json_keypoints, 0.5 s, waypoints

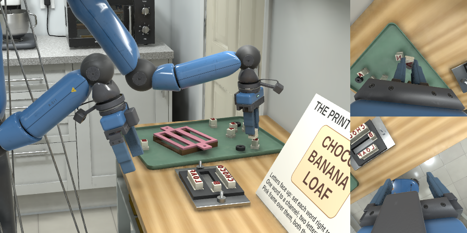R 405 -158 149, 34 6 -94, 17 -99 0, 94. L 603 340 78, 9 4 -99, -26 -96 -6, 19. Base. Camera 866 -1338 661, -28 91 -31, 96 29 0
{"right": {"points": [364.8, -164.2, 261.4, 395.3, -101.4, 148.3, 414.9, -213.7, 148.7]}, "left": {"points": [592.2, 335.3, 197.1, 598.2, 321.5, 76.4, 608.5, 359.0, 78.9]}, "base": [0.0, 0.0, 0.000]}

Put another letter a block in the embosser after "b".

{"right": {"points": [364.0, -165.0, 261.6, 394.6, -102.1, 148.6, 414.2, -214.4, 148.9]}, "left": {"points": [502.1, 163.3, 196.5, 502.9, 155.7, 76.4, 518.2, 168.6, 77.3]}, "base": [-0.1, -0.1, 0.000]}
